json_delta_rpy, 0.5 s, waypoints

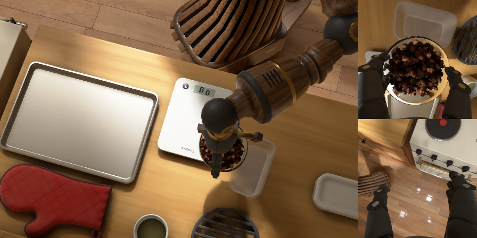R 693 -253 205, 15 41 -90, 94 -35 0, 126, tips 0 -75 145, 23 74 147, 0 74 147, -23 74 147. L 434 603 125, -7 7 -100, 68 73 0, 126, tips 0 72 145, 23 -67 147, 0 -74 146, -23 -60 147. Camera 684 843 1424, -14 -26 -96, -87 49 -1

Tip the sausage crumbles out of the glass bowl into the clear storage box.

{"right": {"position": {"x": -1.9, "y": -2.0, "z": 0.1}}, "left": {"position": {"x": -0.6, "y": -0.9, "z": -0.2}, "rotation": {"roll": -4.1, "pitch": -1.3, "yaw": 2.0}, "grip": 0.91, "thumb": {"thumb_x": 0.0, "thumb_y": -31.4, "thumb_z": 6.0}, "index": {"index_x": 0.0, "index_y": 20.0, "index_z": 4.0}, "middle": {"middle_x": 0.0, "middle_y": 13.0, "middle_z": 5.0}, "ring": {"ring_x": 0.0, "ring_y": 20.8, "ring_z": 1.9}}}
